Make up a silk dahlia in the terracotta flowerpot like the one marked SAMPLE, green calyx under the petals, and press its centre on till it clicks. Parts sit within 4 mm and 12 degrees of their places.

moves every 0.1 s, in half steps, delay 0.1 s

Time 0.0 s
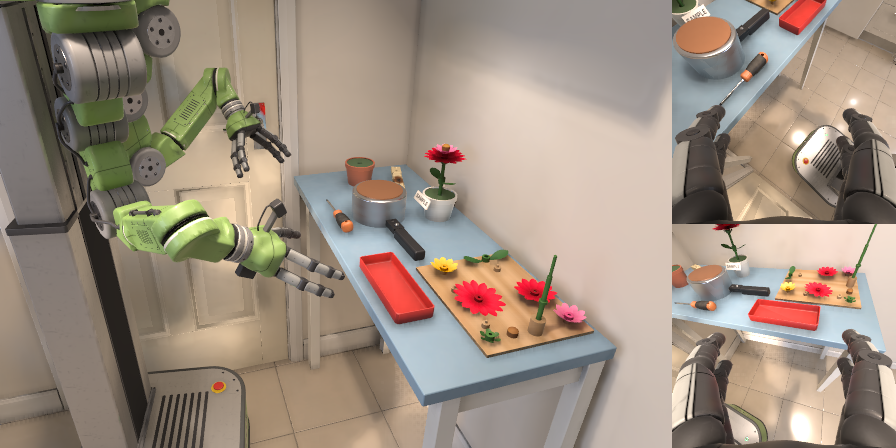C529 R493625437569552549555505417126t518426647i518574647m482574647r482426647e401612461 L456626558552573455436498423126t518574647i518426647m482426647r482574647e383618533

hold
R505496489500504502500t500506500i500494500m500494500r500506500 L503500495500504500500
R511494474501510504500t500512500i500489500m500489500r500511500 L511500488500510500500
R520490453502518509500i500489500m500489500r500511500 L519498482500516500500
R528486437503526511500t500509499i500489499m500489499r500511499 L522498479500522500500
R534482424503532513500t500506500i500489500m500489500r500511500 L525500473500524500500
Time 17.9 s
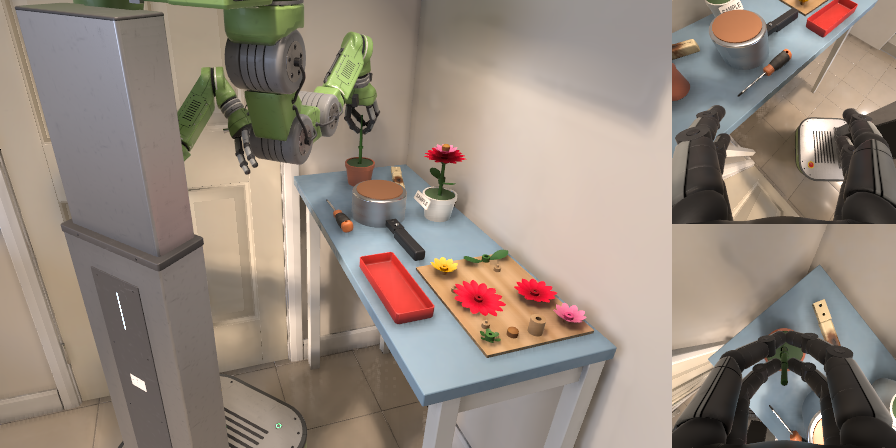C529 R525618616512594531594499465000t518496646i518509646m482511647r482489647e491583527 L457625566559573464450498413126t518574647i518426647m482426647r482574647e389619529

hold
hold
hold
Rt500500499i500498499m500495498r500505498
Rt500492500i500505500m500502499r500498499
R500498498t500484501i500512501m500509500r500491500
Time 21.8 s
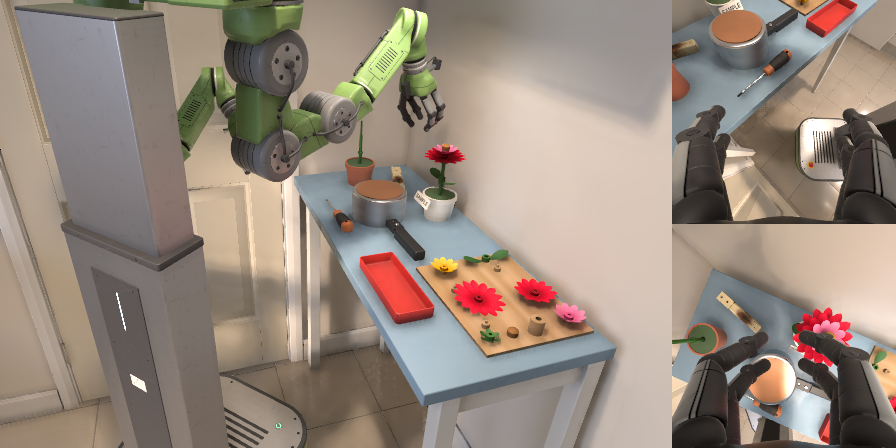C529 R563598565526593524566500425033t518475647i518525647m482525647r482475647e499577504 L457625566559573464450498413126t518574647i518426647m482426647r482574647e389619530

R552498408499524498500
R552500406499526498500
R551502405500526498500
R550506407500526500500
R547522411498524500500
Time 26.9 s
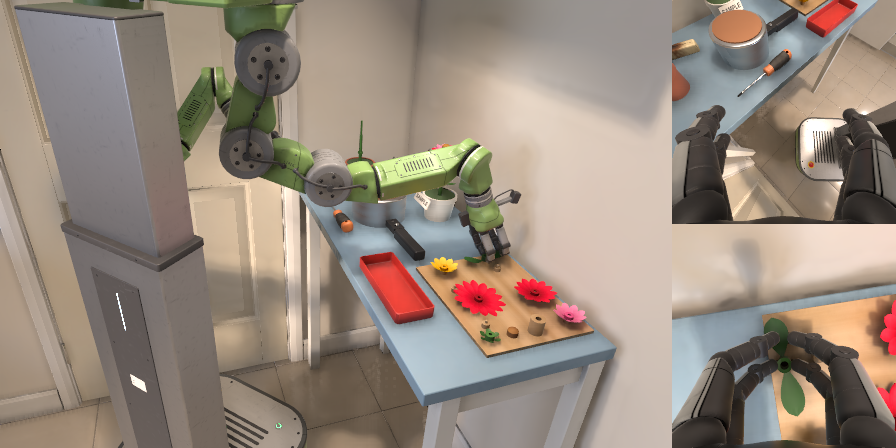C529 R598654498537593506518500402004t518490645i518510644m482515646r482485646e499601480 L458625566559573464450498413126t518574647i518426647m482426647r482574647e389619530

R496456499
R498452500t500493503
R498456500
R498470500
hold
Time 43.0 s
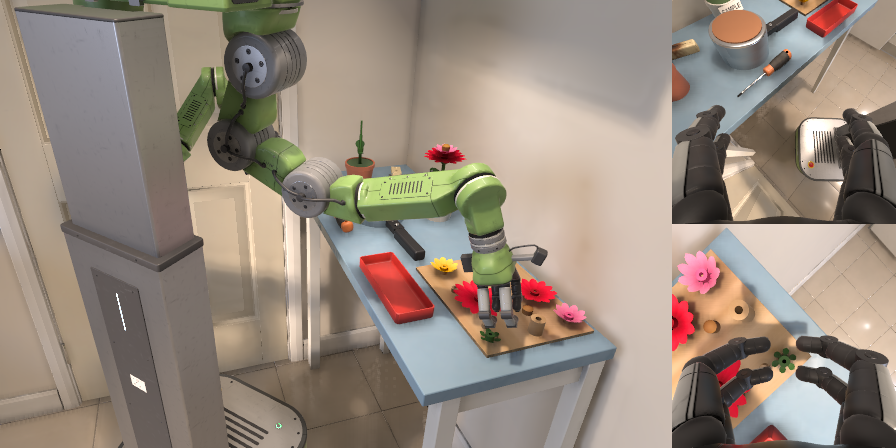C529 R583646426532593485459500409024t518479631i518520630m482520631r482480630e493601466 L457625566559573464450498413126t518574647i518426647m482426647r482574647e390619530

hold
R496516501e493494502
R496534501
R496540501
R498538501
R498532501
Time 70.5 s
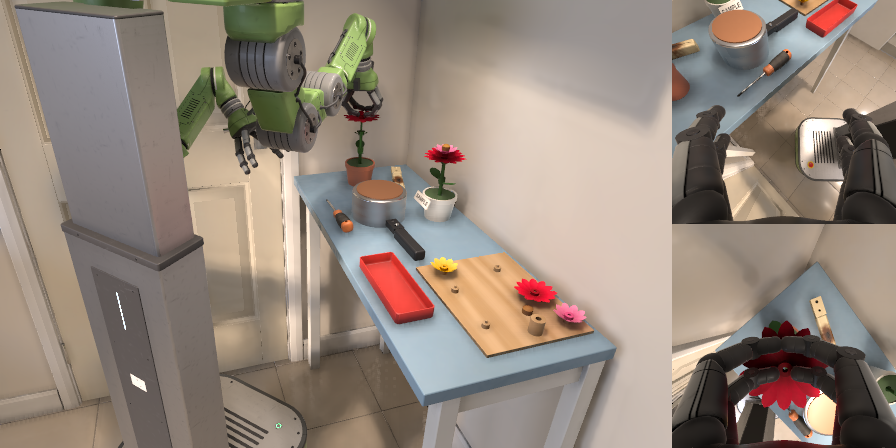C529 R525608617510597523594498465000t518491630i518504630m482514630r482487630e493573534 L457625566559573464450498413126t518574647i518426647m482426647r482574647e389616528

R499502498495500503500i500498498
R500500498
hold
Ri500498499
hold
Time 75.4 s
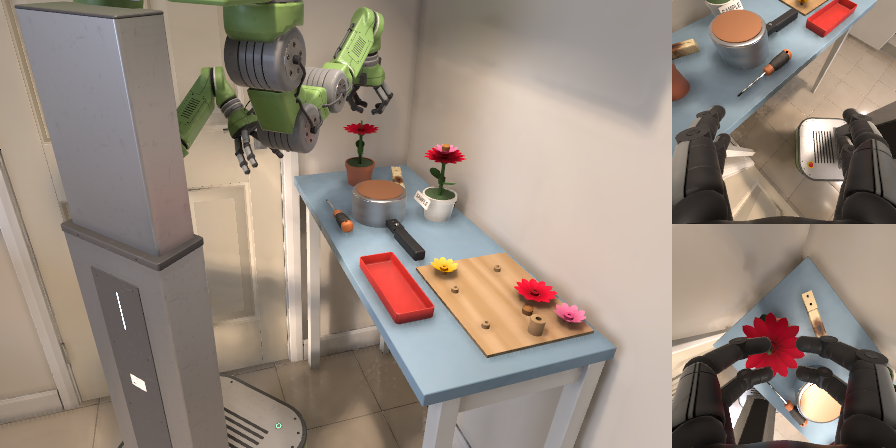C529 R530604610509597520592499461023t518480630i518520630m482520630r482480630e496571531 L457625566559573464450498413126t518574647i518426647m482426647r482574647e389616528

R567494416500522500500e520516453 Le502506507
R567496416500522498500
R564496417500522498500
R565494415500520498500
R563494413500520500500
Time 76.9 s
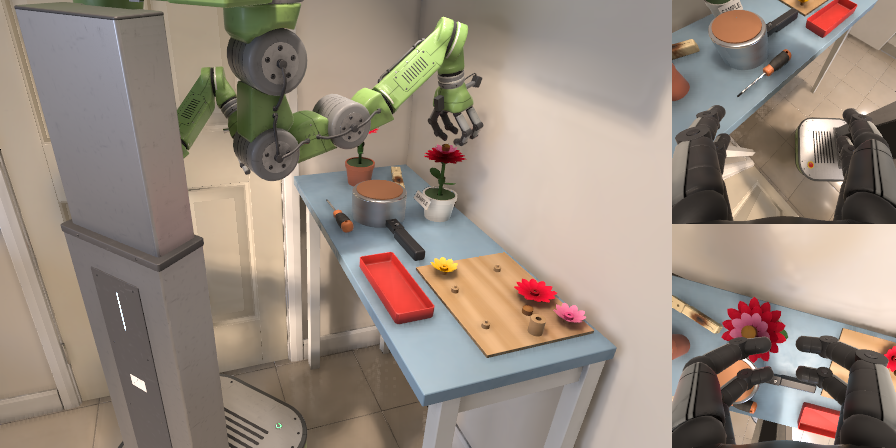C529 R580602541524596516555500416023t518480630i518520630m482520630r482480630e506578495 L457625566559573464450498413126t518574647i518426647m482426647r482574647e389616528

R542540414500516498500
R540544415499518498500
R538546415499520498500
R538546415501518496500
R536548414501518496500
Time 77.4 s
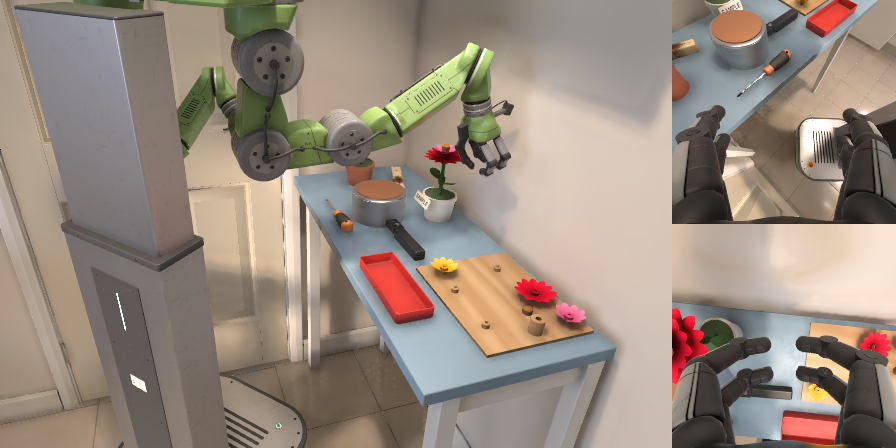C529 R592613517528595512541500409023t518480630i518520630m482520630r482480630e508584487 L458625566559573464450498413126t518574647i518426647m482426647r482574647e389616528

R536546414499518496500
R536546414499518496500
R534546414501518496500
R532546413501518496500
R532546413499516496500
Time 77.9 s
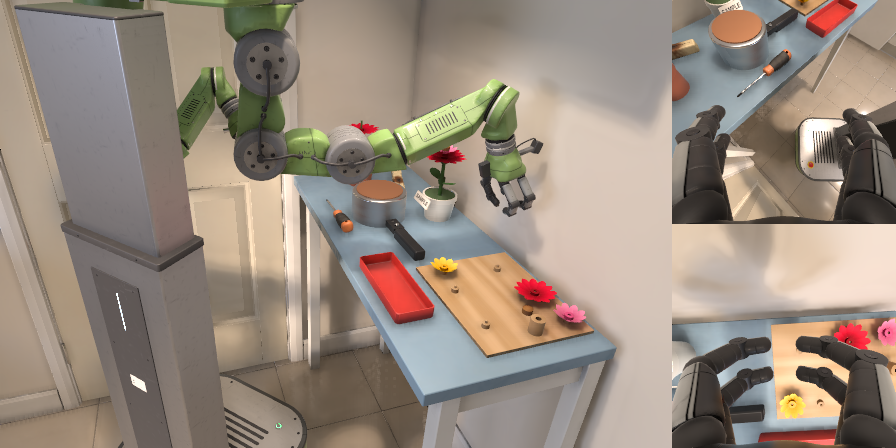C529 R603626494531595509525501403023t518480630i518520630m482520630r482480630e510590480 L458625566559573464450498413126t518574647i518426647m482426647r482574647e389616528

R532546413499514496500
R532546413499514498500
R530544415499514498500
R526540422501512496500
R519532439501510496500
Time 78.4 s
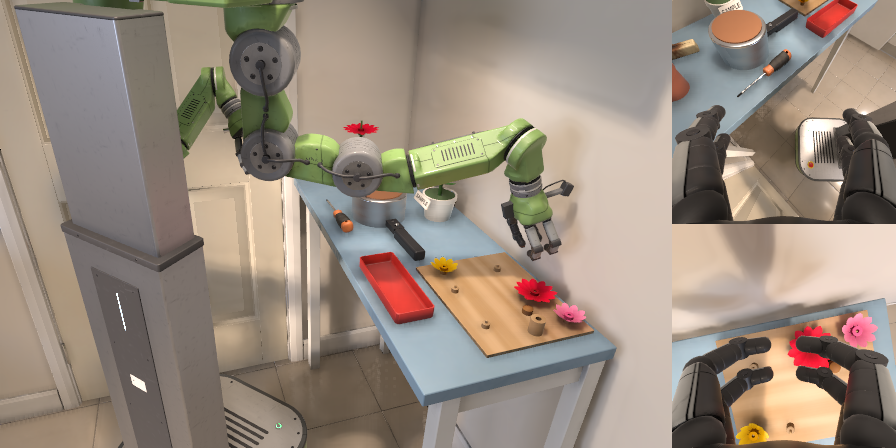C529 R613640468533594504511500401023t518480630i518520630m482520630r482480630e516593471 L458625566559573464450498413126t518574647i518426647m482426647r482574647e389616528

R513520458499506498500
R505508479
hold
hold
hold
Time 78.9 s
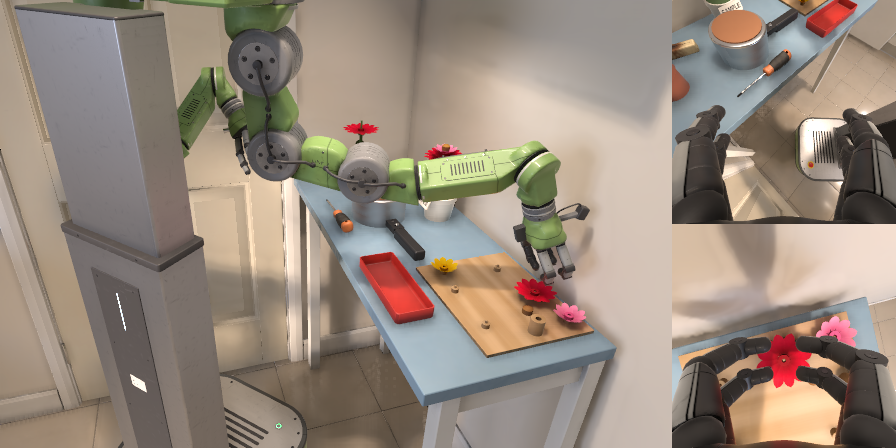C529 R615645461535594503507500400023t518480630i518520630m482520630r482480630e517594469 L458625566559573464450498413126t518574647i518426647m482426647r482574647e389616529

hold
hold
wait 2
R496496501
hold
hold
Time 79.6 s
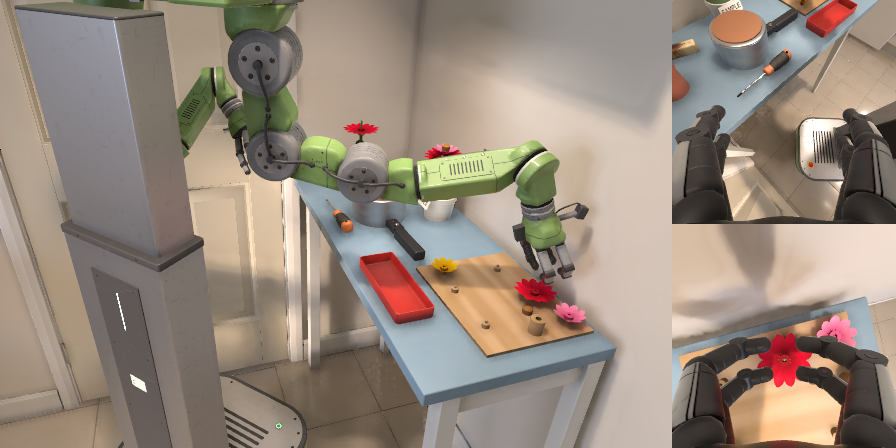C529 R615644461535594502507500400023t518480630i518520630m482520630r482480630e517594469 L458625566559573464450498413126t518574647i518426647m482426647r482574647e389616529

hold
R498518500
R496538499
R496544501
R498540500
R498530500
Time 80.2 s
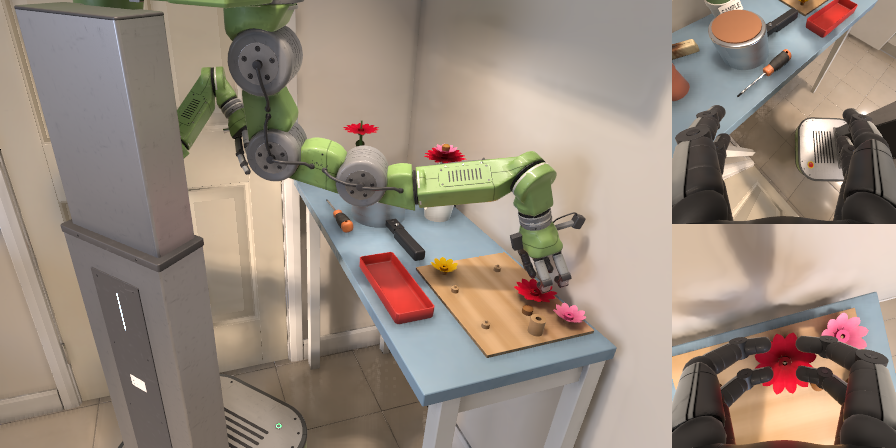C529 R615651461534594502507500400023t518480630i518520630m482520630r482480630e517596469 L458625566559573464450498413126t518574647i518426647m482426647r482574647e389616529

R496520499
R496510499
hold
Rm500500501
Rr500499501
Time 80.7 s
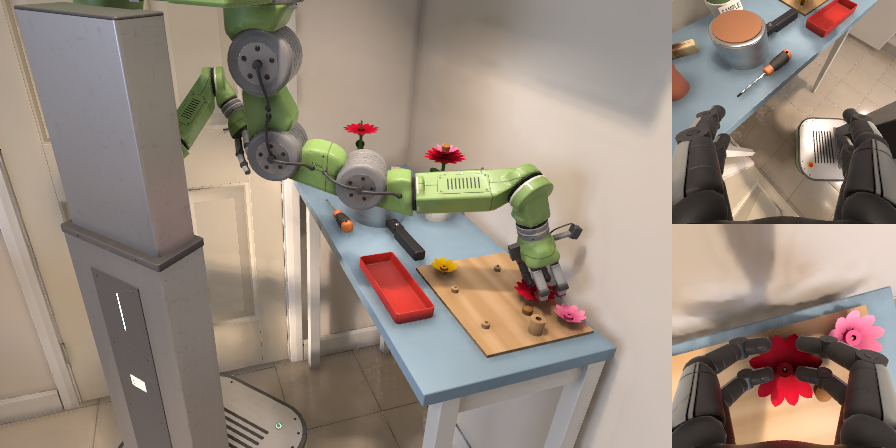C529 R615656461535594502507500400023t518480630i518520630m482520630r482481630e517598469 L457625566559573464450498413126t518574647i518426647m482426647r482574647e389616528

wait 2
Rt500501500i500499500m500500501r500500501
Rt500505500i500495500m500496501r500504501
hold
Ri500495500m500495500r500504500
Rt500503500i500495500m500495500r500505500
Ri500495500m500495500r500505500
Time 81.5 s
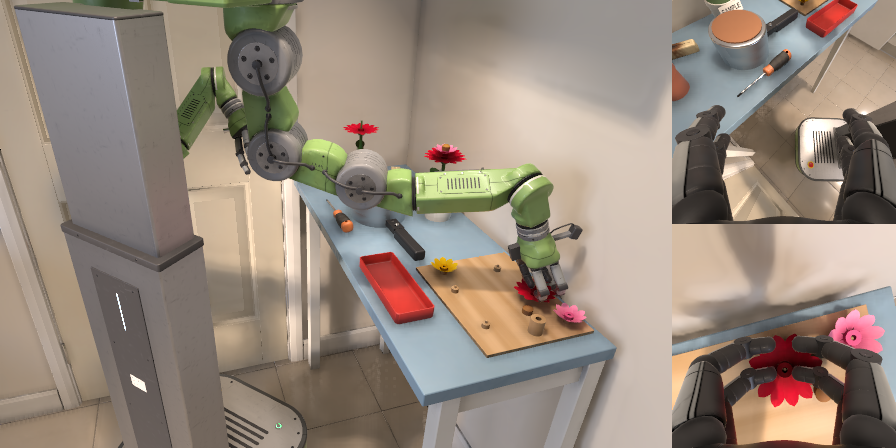C529 R615656461535594502507500400014t518485630i518515630m482515631r482485630e517598469 L458625566559573464450498413126t518574647i518426647m482426647r482574647e389616529

Rt500503500i500495500m500500501
Rt500503500i500495500m500501500r500499500
Rt500504500i500495500m500500499
Rt500504500i500495500r500499500
Rt500504500i500496500
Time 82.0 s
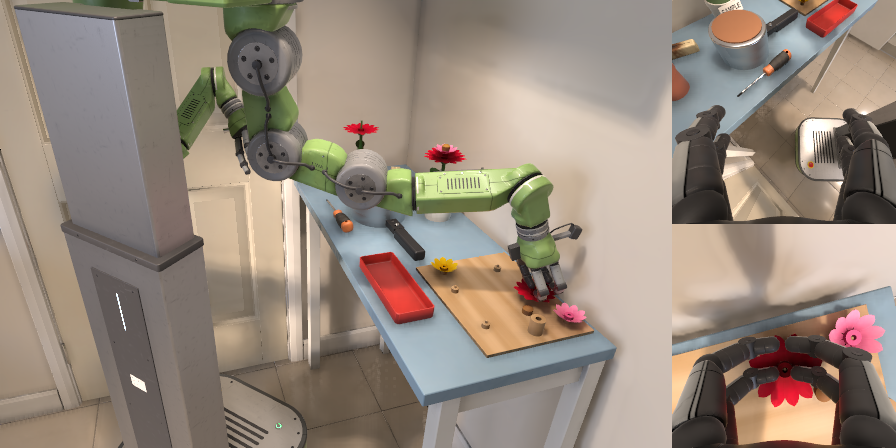C529 R615656461535594502507500400002t518490630i518508630m482514631r482486630e517598469 L458625566559573464450498413126t518574647i518426647m482426647r482574647e389616529

Rt500504500
Rt500504500
Rt500502500i500499500
Rt500500499i500496498m500497499r500503499
Rt500500498
R496498501t500501498i500495497m500496498r500504498
R496496501r500504499
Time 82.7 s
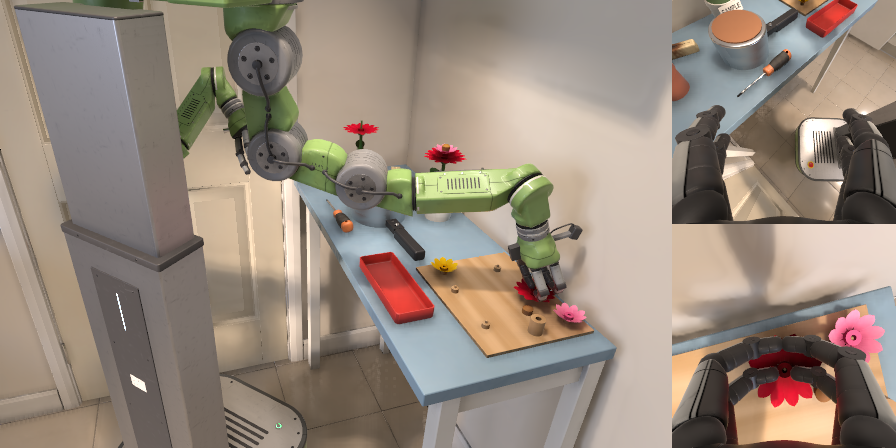C529 R615656461535594502507500400000t518492630i518505631m482514631r482486630e517598469 L458625566559573464450498413126t518574647i518426647m482426647r482574647e389616529

R498494500
R498488500
R496482499
R496474499m500496499
R498462500
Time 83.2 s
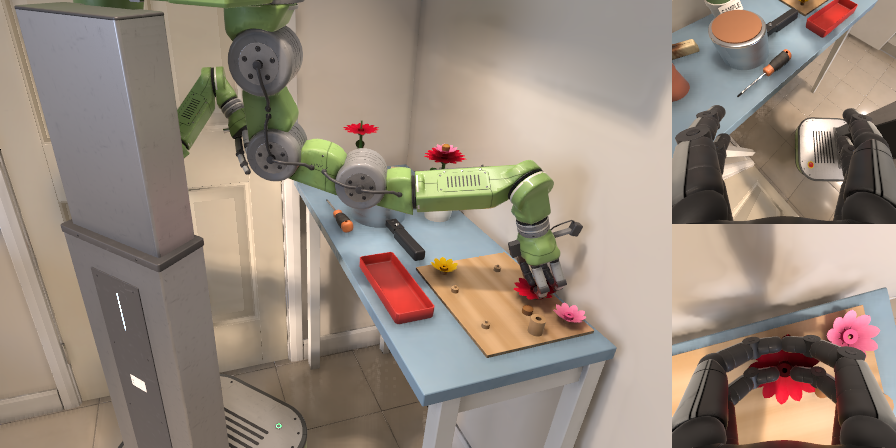C529 R615654461535594502507500400000t518492630i518505630m482514630r482487631e516597469 L458625566559573464450498413126t518574647i518426647m482426647r482574647e389616529

R498458500
R498462500
R498474500
hold
Ri500497498
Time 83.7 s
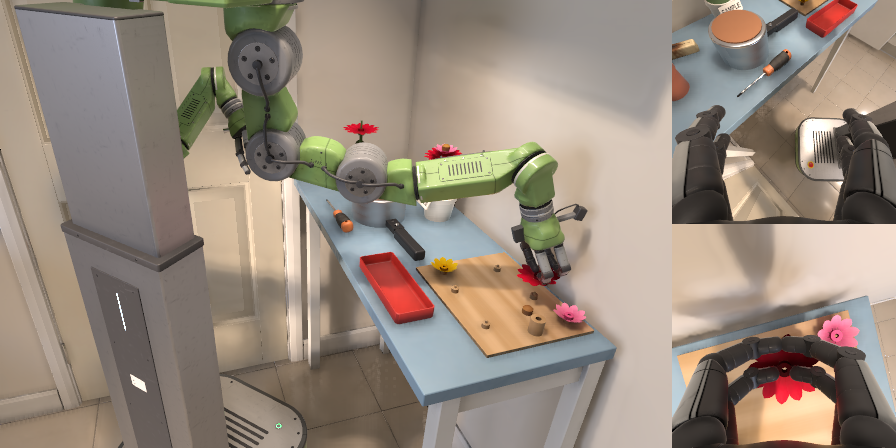C529 R615645461535594502507500400000t518492630i518505630m482514631r482487631e517594469 L458625566559573464450498413126t518574647i518426647m482426647r482574647e389616529

R498498500
hold
R493490511500498500500t500501499
R486480530500494500500
R479466552500488502500
R472456571500484502500
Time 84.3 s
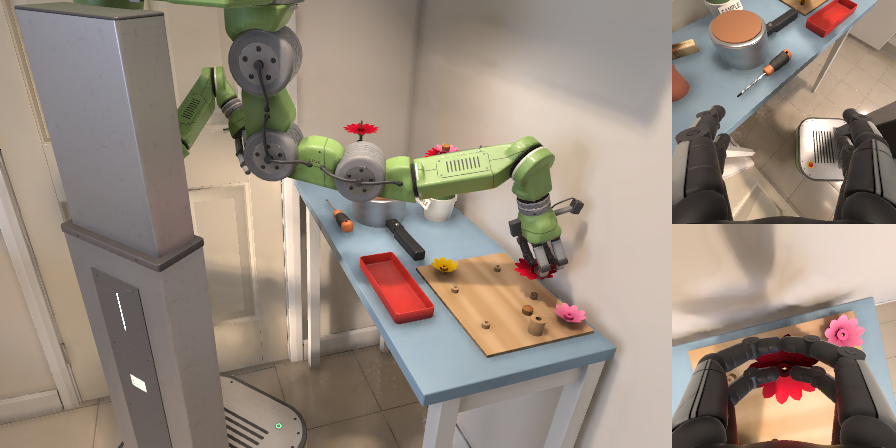C529 R613643466534594503510500401000t518492630i518505630m482514631r482487631e516594470 L458625566559573464450498413126t518574647i518426647m482426647r482574647e389616529

R467450582500484502500
R466448586499482504500
R464448586501480504500
R464448586501482504500
R464448586499482504500
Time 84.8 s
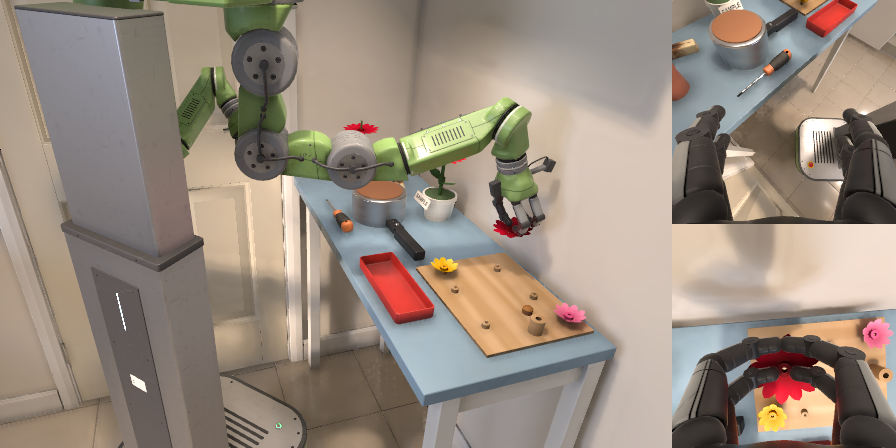C529 R604628490532595508527499404000t518492630i518504630m482514631r482487631e510589478 L458625566559573464450498413126t518574647i518426647m482426647r482574647e389616529

R462448585499482504500
R460448587499480504500e496480526
R458448586499480504500i500498498e499482529
R458446584499482504500e501482529
R458446584501482504500i500498499e505482530
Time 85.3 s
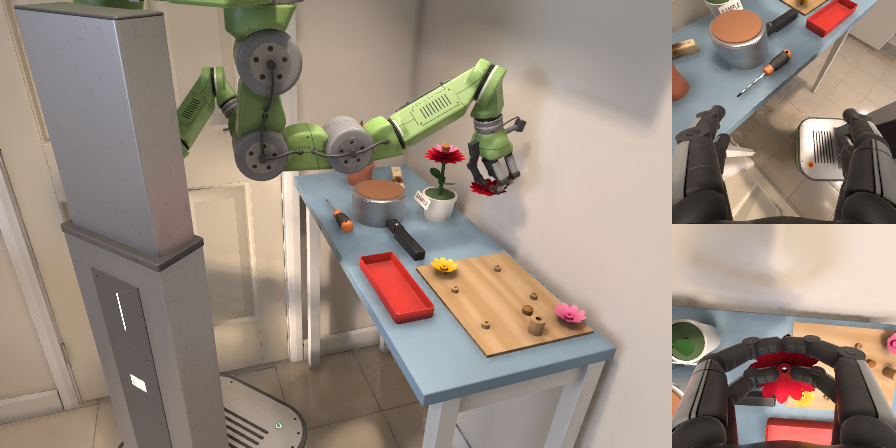C529 R594615513528595512543498410000t518492630i518505630m482514631r482487631e508585486 L458625566559573464450498413126t518574647i518426647m482426647r482574647e389616528

R456448584501482504500i500498499e506482533
R456448584499482504500e508478535
R454452583499482504500
R452458585500484502500
R448470586500482502500
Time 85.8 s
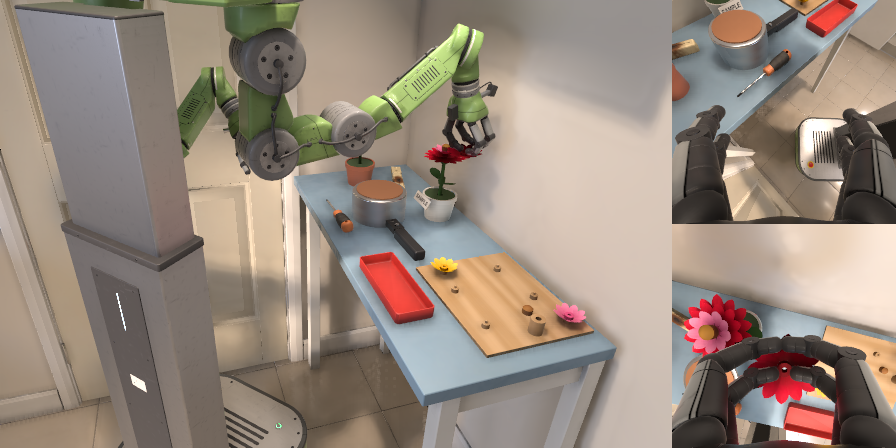C529 R583603536523596515557499418000t518492630i518505630m482514631r482487631e508579495 L458625566559573464450498413126t518574647i518426647m482426647r482574647e389616528

R445484589499480504500
R443494589497478503500
R443496589498478501500
R443498589500480502500
R441498588499480504500
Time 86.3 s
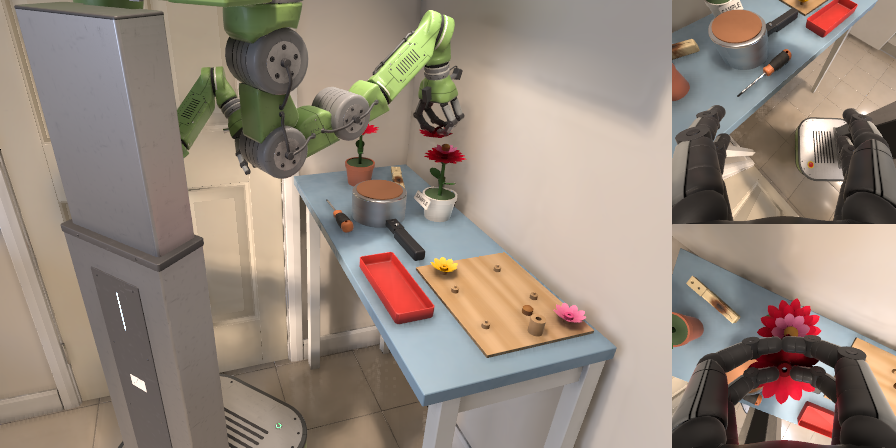C529 R569600558519597516570498429000t518492630i518505630m482514631r482487631e506575502 L457625566559573464450498413126t518574647i518426647m482426647r482574647e389616528

R439498586500480502500
R437498585500480502500
R437498585500480502500e488492547
R436498583498480501500e490494549
R434498580498480501500
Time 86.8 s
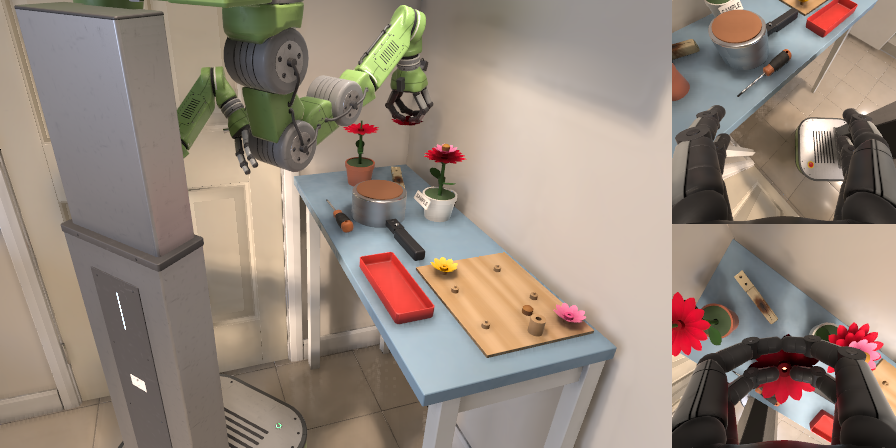C529 R552601584513598516583498445000t518492630i518505630m482514631r482487631e502571517 L457625566559573464450498413126t518574647i518426647m482426647r482574647e389616528

R434498582500480502500
R434498580500482502500
R432498580500484500500
R431498578500484500500
R431500578500486500500
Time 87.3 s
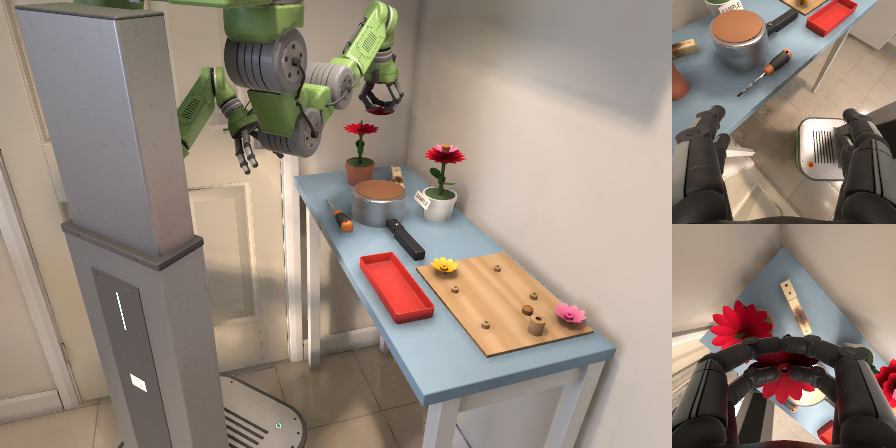C529 R534601607510598516591498459000t518492630i518505630m482514631r482487631e497565531 L457625566559573464450498413126t518574647i518426647m482426647r482574647e389616528

R443512562502488500500e483496543
R461526542502492500500e489514528 Le501502504
R481534520502496500500
R495528505
R499520498i500497499
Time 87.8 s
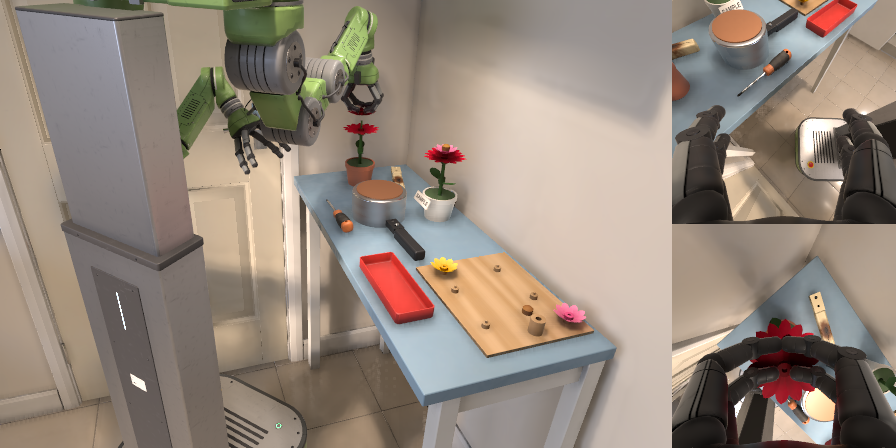C529 R525607617508598516594498465000t518492630i518505630m482514631r482487631e494567537 L457625566559573464450498413126t518574647i518426647m482426647r482574647e389617528

hold
hold
hold
hold
R501500496
hold
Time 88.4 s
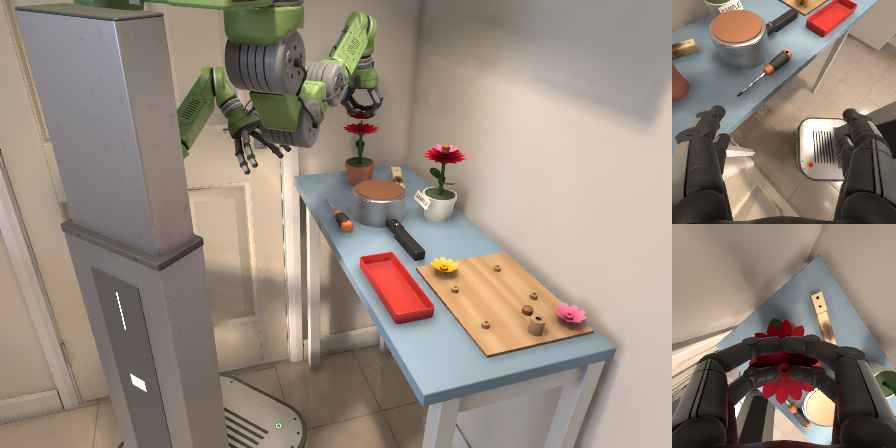C529 R525608617508598517594498465000t518492630i518505630m482514631r482487631e494568537 L457625566559573464450498413126t518574647i518426647m482426647r482574647e389617528

hold
hold
R501502496
R501504496
Ri500498498
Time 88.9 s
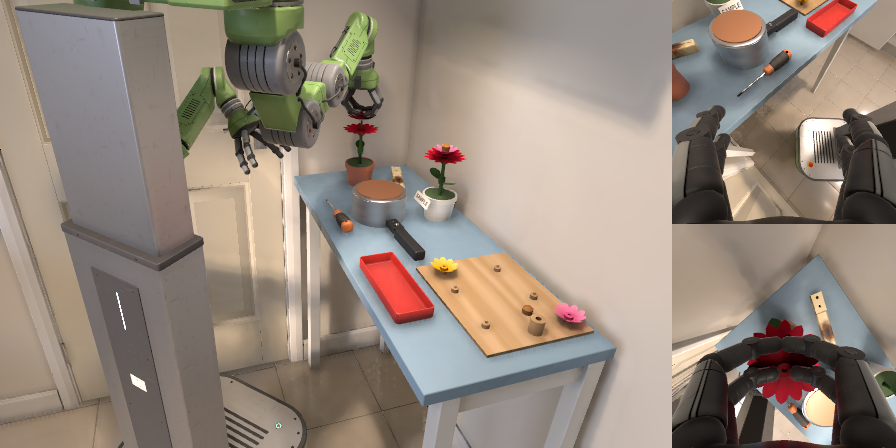C529 R525609617508598517594498465000t518492630i518505630m482514631r482487631e494568537 L457625566559573464450498413126t518574647i518426647m482426647r482574647e389617528

R499500498
R499502498
R499506498i500498499
R499508498
R501508496
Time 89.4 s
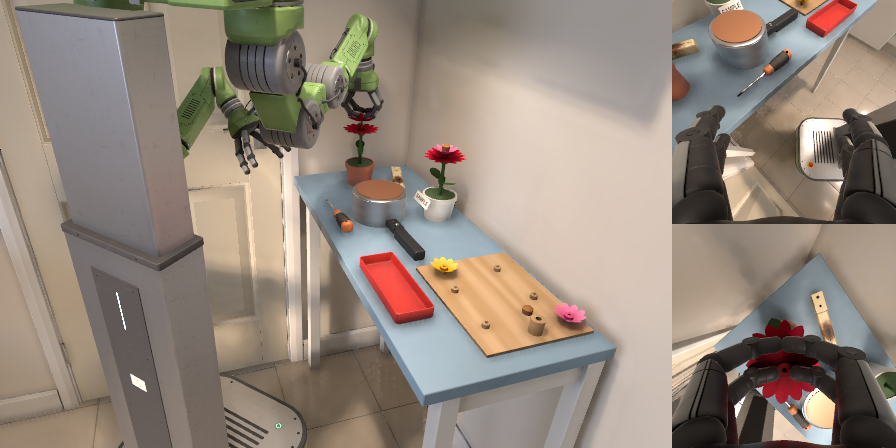C529 R525610617508598517594498465000t518492630i518505630m482514631r482487631e494569536 L457625566559573464450498413126t518574647i518426647m482426647r482574647e389617528

hold
hold
R499498498
hold
Le499488496
R499506498
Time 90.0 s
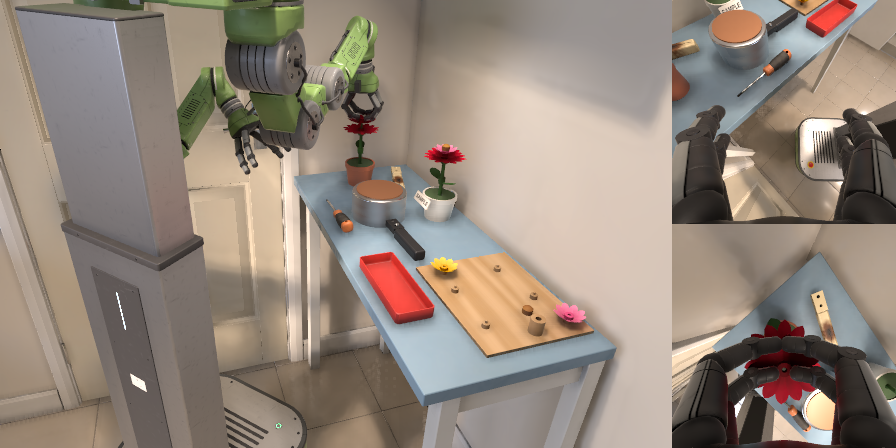C529 R525611617508598517594498465000t518492630i518505630m482514631r482487631e494570536 L457625566559573464450498413126t518574647i518426647m482426647r482574647e389617528

R499516498
R497524497
R499518498
R499512498
hold
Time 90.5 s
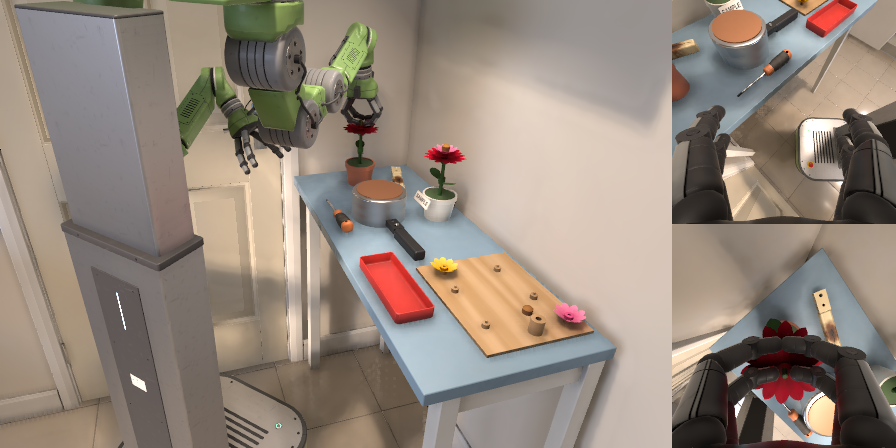C529 R525616617508598516594498465000t518492630i518505630m482514631r482487631e494571536 L457625566559573464450498413126t518574647i518426647m482426647r482574647e388615528

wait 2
Rt500500499i500499499m500497498r500503498
Rt500495500i500506500m500500499r500499499
R500498498t500490501i500513501m500504500r500496500
Rt500489501i500514501m500505500r500495500
Rm500505500r500495500
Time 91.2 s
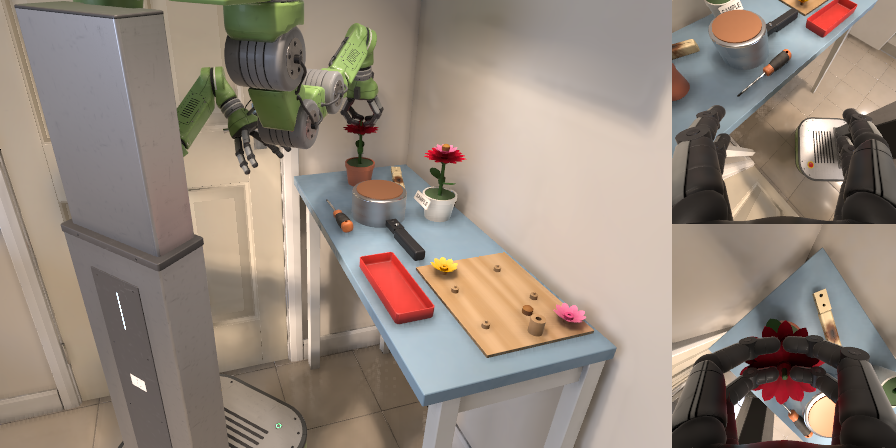C529 R525616617508598517594498465011t518485630i518512630m482515631r482485630e494572535 L457625566559573464450498413126t518574647i518426647m482426647r482574647e388615528

Rt500497500r500497500
Rt500501500i500501500
Rt500501500
R499492498
R499482498
R499470498
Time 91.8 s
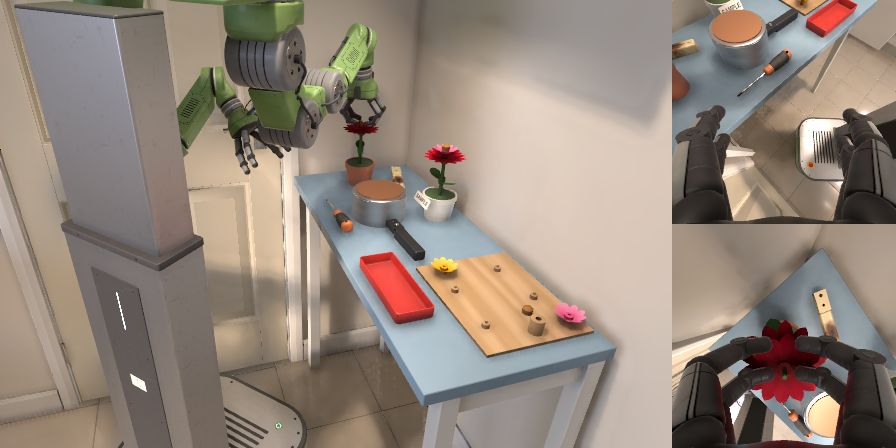C529 R525615617508598517594498465022t518481631i518519631m482519630r482481631e494571536 L457625566559573464450498413126t518574647i518426647m482426647r482574647e388615528

R499462498
R499460498
R499466498
R500476498
hold
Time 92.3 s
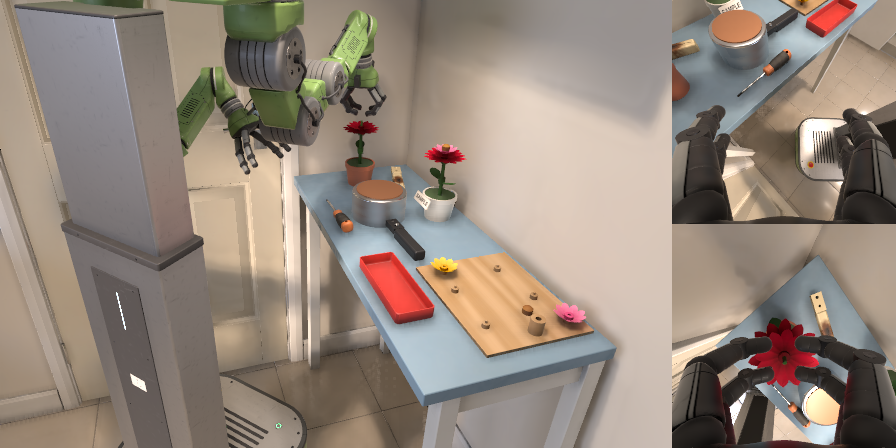C529 R525606617508598517594498465022t518481631i518519631m482519630r482481631e494565536 L457625566559573464450498413126t518574647i518426647m482426647r482574647e388615528

hold
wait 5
Rt500498502i500502502m500502502r500498502
Rt500487511i500514511m500514511r500486511
Rt500472516i500534517m500534517r500466517
Rt500454514i500543514m500543515r500457515
